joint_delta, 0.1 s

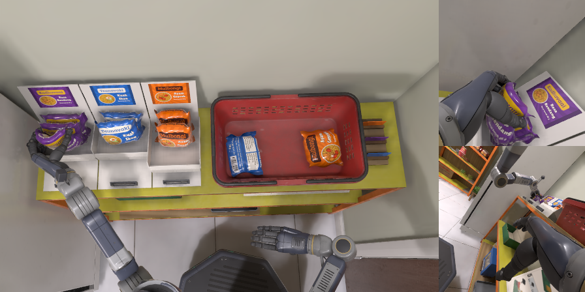R joints 64 -12 -46 100 57 -111 -99, 288 -47 726, -3 50 -87, -6 87 50, 96, tips 16 -18 120, 21 111 121, 4 112 123, -12 112 119, -28 110 98. L joints 82 23 -34 99 1 -37 95, 448 647 963, 95 23 -20, 24 -97 0, 72, tips 16 8 124, 20 -77 126, 4 -81 125, -13 -75 122, -28 -75 109. Torso joints 495. Base. Camera 221 106 2061, 26 5 -96, 21 -98 0

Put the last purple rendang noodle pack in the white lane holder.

Rt499499500i500500500m500500500r500500500l500500500 L502481501490497526492485t500496501i500502500m500500500r500502500l500500500 B500500500
